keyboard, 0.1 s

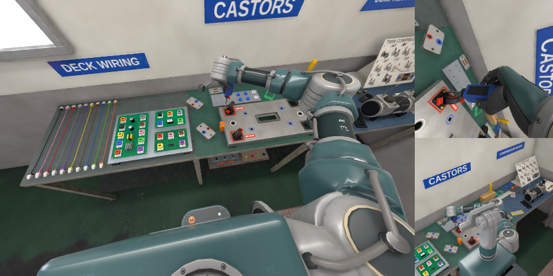R 97 483 590, 48 85 19, -33 -2 94, 36, tips 13 22 124, 22 72 125, 4 73 126, -13 74 122, -27 88 110. Base. Head -10 60. Camera 717, 0 87 50, 100 0 0

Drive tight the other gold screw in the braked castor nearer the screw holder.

> f1 x15
